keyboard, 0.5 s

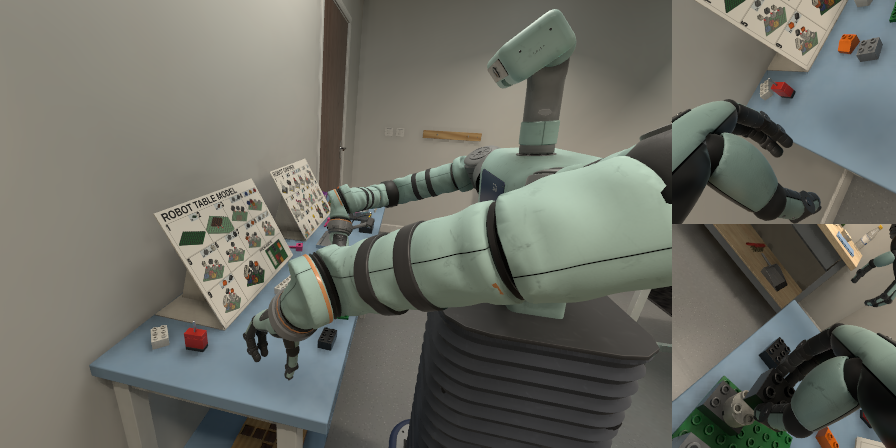R 29 389 683, 0 100 0, -12 -1 -99, 25, tips 13 20 104, 17 59 105, 3 58 105. L -74 351 367, 0 100 1, 79 1 -61, 46, tips 13 -10 104, 18 -68 105, 4 -69 105. Base. Camera 483, 2 33 94, 100 -5 0

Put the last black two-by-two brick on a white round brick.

R> a1 f11 w1 q2 j1 x15 thumb -1 0 1 index 1 0 0
